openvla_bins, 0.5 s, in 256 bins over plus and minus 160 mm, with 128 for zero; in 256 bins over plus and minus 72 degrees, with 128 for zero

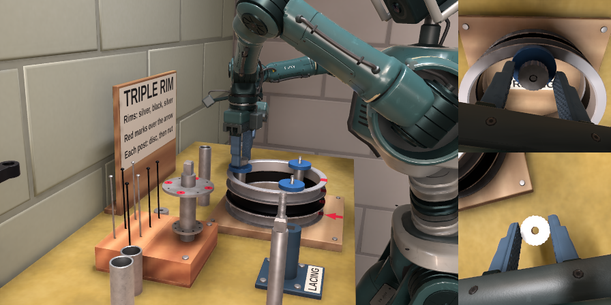R 39 -30 1292, -18 96 -21, -96 -13 26, 34. L 29 13 1081, -2 96 27, 45 -23 86, 48. Base. Camera 456, 4 -96 -29

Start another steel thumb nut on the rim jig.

138 125 112 129 118 125 0 128 127 128 130 71 111 110 128 128 128
